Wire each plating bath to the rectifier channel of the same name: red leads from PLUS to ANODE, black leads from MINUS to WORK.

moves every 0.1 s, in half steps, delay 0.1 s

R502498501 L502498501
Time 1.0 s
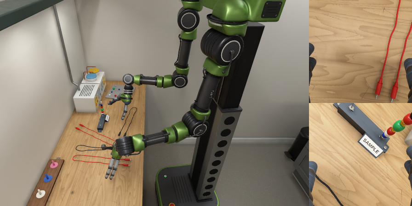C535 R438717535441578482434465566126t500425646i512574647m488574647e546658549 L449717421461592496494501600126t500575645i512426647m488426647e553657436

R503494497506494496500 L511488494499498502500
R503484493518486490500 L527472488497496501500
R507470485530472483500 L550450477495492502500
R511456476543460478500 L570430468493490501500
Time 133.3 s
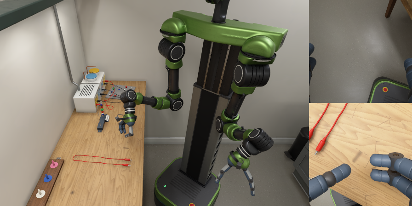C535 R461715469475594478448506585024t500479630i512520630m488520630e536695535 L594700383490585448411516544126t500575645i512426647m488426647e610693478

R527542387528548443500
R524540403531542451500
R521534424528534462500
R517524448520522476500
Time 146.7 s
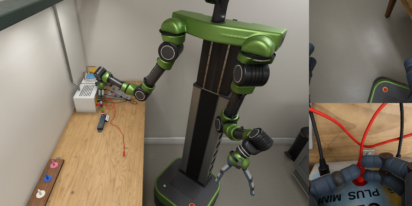C535 R400726585494598482515483403003t500490626i512510629m488510630e485684546 L594700383490585448412516544126t500575645i512426647m488426647e610693478

Rt500486504i500511502m500512501
Rt500494502i500505501m500505501
Rt500499500m500501500
hold
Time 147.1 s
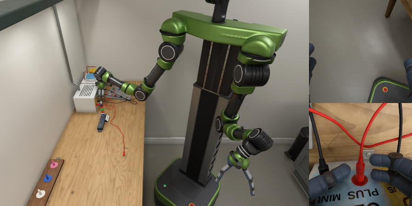C535 R400725585494598482516483403025t500478630i512521631m488521631e485684546 L594700383490585448412516544126t500575645i512426647m488426647e610693478

Ri500499500
R504494500
R512476503
R522456505502498501500
R545438503513490510500
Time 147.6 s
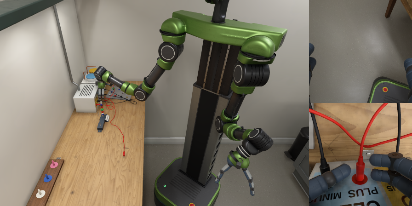C535 R401724586494598482516483403024t500479629i512520631m488520631e485684546 L594700383490585448412516544126t500575645i512426647m488426647e610693478

R566432490527480519500
R578446454538470524500
R578462417540462523500
R570480385536456518500
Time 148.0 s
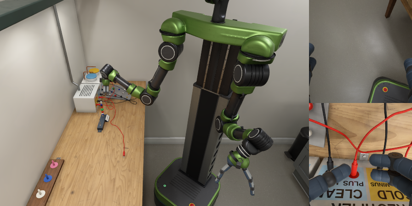C535 R412714581484599498530503405024t500479629i512520631m488520631e501692538 L594700383490585448411516544126t500575645i512426647m488426647e610693478

R561490372529454513500
R556496367519456506500
R553498368510458502500
R553500370503462499500
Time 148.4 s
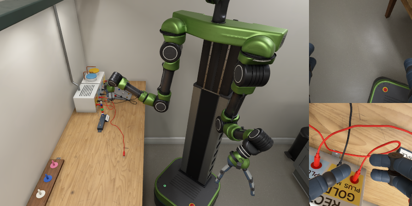C535 R421712559478597507552517417024t500479629i512520631m488520631e521695530 L594700383490585448412516544126t500575645i512426647m488426647e610693478

R553500370500464500500
R553500370498462499500
R553500370498460499500
R553500370498460499500
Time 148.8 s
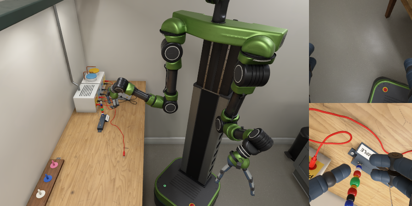C535 R429712538478597503569518430024t500479629i512520631m488520631e533695530 L594700383490585448412516544126t500575645i512426647m488426647e610693478

R553500370498460499500
R551500369498458499500
R552500367496458498500
R552500367496458500500
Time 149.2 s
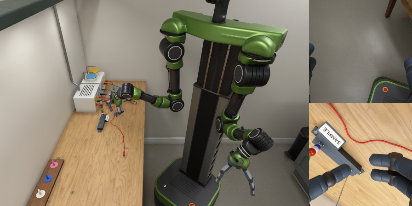C535 R438712516478597498583518448024t500479629i512520631m488520631e540694534 L594700383490585448411516544126t500575645i512426647m488426647e610693478

R552500367496458500500
R551502369496458500500
R551504369496458500500
R551510369497458497500
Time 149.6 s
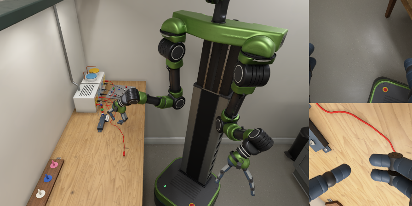C535 R446713494479597491593518468024t500479629i512520631m488520631e540694539 L594700383490585448411516544126t500575645i512426647m488426647e610693478

R551518369496456494500
R548528370497456488500
R547536372499456482500
R545544378503458479500
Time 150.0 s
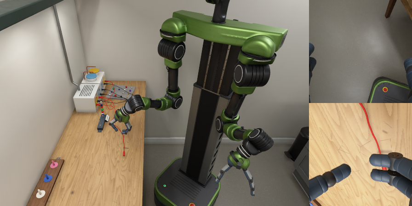C535 R454716473486598486599513492024t500479629i512520631m488520631e534695538 L594700383490585448412516544126t500575645i512426647m488426647e610693478

R541548387504460477500
R533544408504466482500
R524534432502474486500
R516520461502484492500
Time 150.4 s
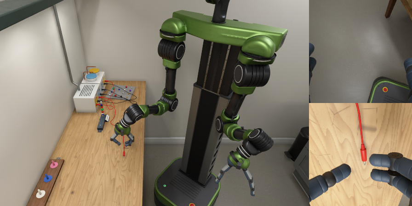C535 R460723458498599488599503511024t500479629i512520631m488520631e528695532 L594700383490585448412516544126t500575645i512426647m488426647e610693478

hold
hold
hold
hold
hold
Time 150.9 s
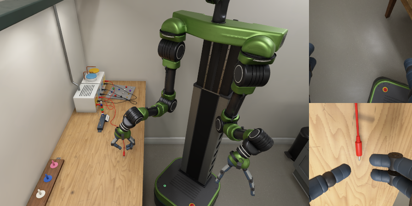C535 R461725454502599488599500516024t500479629i512520631m488520631e526695530 L594700383490585448412516544126t500575645i512426647m488426647e610693478

hold
R501500503
hold
R498500504
R499500502
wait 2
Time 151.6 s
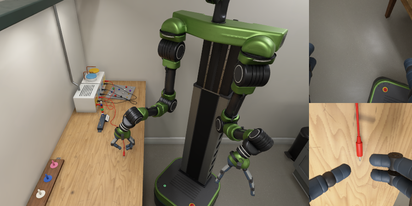C535 R461725454502599488599500516024t500479629i512520631m488520631e526695530 L594700383490585448412516544126t500575645i512426647m488426647e610693478

R500520509500502500500
R500540515500506500500
R499556517
R500556513
R500552509500502500500
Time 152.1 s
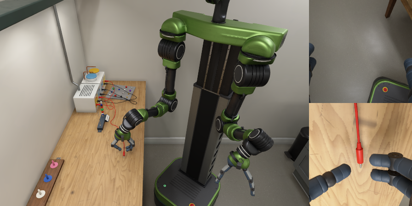C535 R461732456502599488599500514024t500479629i512520631m488520631e528695532 L594700383490585448412516544126t500575645i512426647m488426647e610693478

R500544504
R501530503
hold
hold
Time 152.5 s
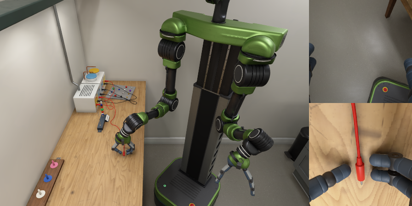C535 R460738456501599488599500513024t500479629i512520630m488520631e529695533 L594700383490585448412516544126t500575645i512426647m488426647e610693478

hold
Rt500500501i500501501
hold
Rt500504501i500496501m500495500
hold
Rt500504501m500495500
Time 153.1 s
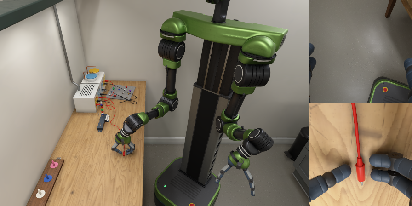C535 R460738456501599488599501513023t500479629i512519630m488520631e529695533 L594700383490585448411516544126t500575645i512426647m488426647e610693478

Rt500504501i500496501m500495500
Rt500504501i500496501m500495500
Rt500504501i500495501m500495500
Rt500504501i500495501m500495500
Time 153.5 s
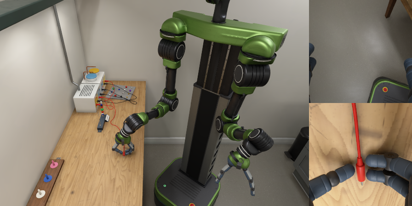C535 R460738456501599488599501513011t500485629i512514630m488513631e529695533 L594700383490585448411516544126t500575645i512426647m488426647e610693478

Rt500504501i500495500m500495500
Rt500499501i500495501m500499500
Rt500504498i500497499m500496498
Rt500514490i500490493m500489492
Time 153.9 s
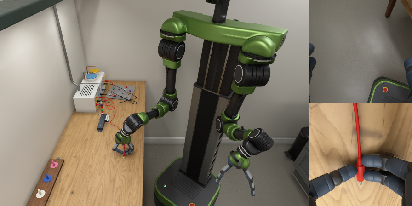C535 R460738456501599488599500513006t500487629i512509631m488510631e529695533 L594700383490585448411516544126t500575645i512426647m488426647e610693478

Rt500522481i500484488m500482487
R501502503t500523480i500482487m500480486
R501494503t500521483i500483489m500481487
R501484503t500519485i500482489m500480487
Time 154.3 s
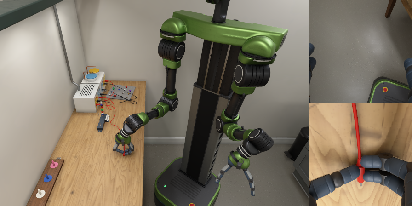C535 R461738456501599488599500513001t500491625i512508629m488509630e529695533 L594700383490585448411516544126t500575645i512426647m488426647e610693478

R501476503t500520485
R502468501
R502466501
R502472501
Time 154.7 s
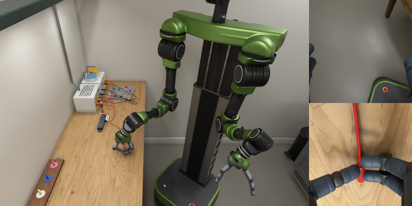C535 R461736457502599488599500513001t500491625i512508629m488510630e529695533 L594700383490585448412516544126t500575645i512426647m488426647e610693478

R502482501
hold
hold
hold
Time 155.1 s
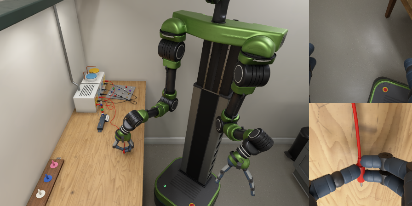C535 R461732456502599488599500513001t500491625i512508629m488510630e528695532 L594700383490585448412516544126t500575645i512426647m488426647e610693478

R491488520498508504500
R480478544498516508500
R467466573498526514500
R459458594499532517500
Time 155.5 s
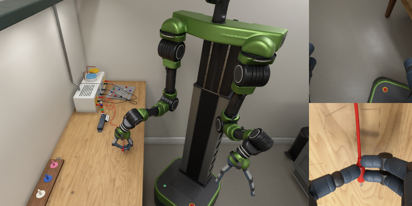C535 R459730460499599488600502508001t500491625i512508629m488510630e529695533 L594700383490585448412516544126t500575645i512426647m488426647e610693478

R454450606499536517500
R450446614500538515500
R448446615501538512500
R447448616502540510500
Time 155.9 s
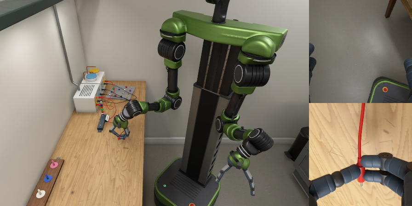C535 R451722477487598488599511488000t500491625i512508629m488510630e535695538 L594700383490585448412516544126t500575645i512426647m488426647e610693478

R449452617501540507500
R451456621500540509500
R453464626502538505500
R457470628503536503500
